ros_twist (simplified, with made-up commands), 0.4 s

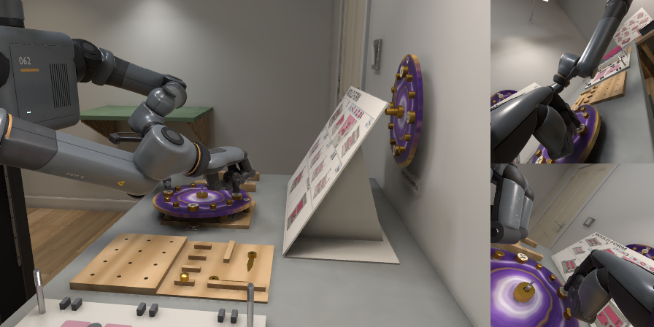R 606 -81 53, 31 41 -86, 50 69 52, 0, tips 23 44 81, 23 47 124, 6 44 75, -13 40 67. L 453 -73 54, 34 -39 -86, -58 63 -52, 0, tips 23 -44 81, 24 -47 124, 6 -44 75, -13 -40 67. Base. Camera 765 -876 313, -17 95 -25, 98 18 0

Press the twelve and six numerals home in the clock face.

right_twist: {linear: {x: 0.001, y: 0.000, z: -0.022}, angular: {x: 0.00, y: 0.00, z: 0.00}}
right_gripper: {position: 0.000}
right_thumb: {thumb_x: 0.000, thumb_y: 0.000, thumb_z: 0.000}
right_index: {index_x: 0.000, index_y: 0.000, index_z: 0.000}
right_middle: {middle_x: 0.000, middle_y: 0.000, middle_z: 0.000}
right_ring: {ring_x: 0.000, ring_y: 0.000, ring_z: 0.000}
left_twist: {linear: {x: 0.000, y: -0.001, z: -0.021}, angular: {x: 0.00, y: 0.00, z: 0.00}}
left_gripper: {position: 0.000}
left_thumb: {thumb_x: 0.000, thumb_y: 0.000, thumb_z: 0.000}
left_index: {index_x: 0.000, index_y: 0.000, index_z: 0.000}
left_middle: {middle_x: 0.000, middle_y: 0.000, middle_z: 0.000}
left_ring: {ring_x: 0.000, ring_y: 0.000, ring_z: 0.000}
cmd_vel: {linear: {x: 0.000, y: 0.000}, angular: {z: 0.000}}
